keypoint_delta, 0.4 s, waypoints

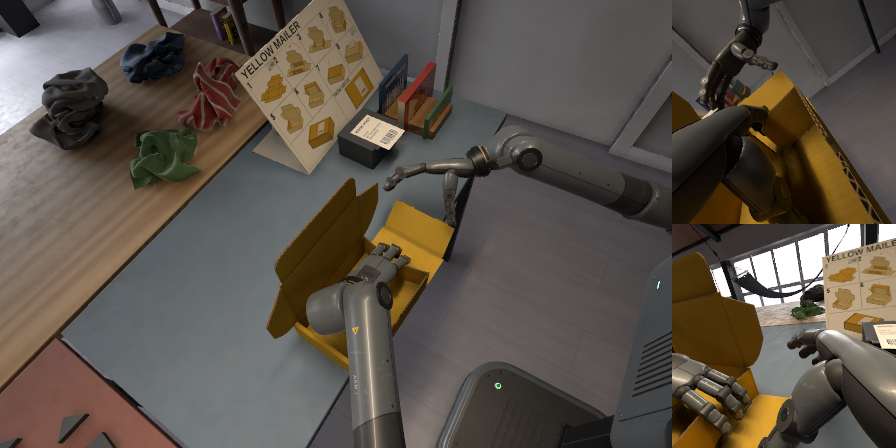R 107 697 493, -51 61 -60, -83 -18 53, 96, tips 17 -29 114, 31 121 114, 6 122 115, -20 122 112. L 28 777 347, 11 98 18, -53 21 -82, 96, tips 16 35 108, 31 -119 115, 6 -120 116, -19 -120 113. Base. Camera 794, -8 83 55, 100 10 0

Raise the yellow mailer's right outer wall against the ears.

R520530539488469479489434464t500499499i500500500m500500499r500500500 L497508497505501505504495504t500502499i500501501m500500500r500500500 B500500500
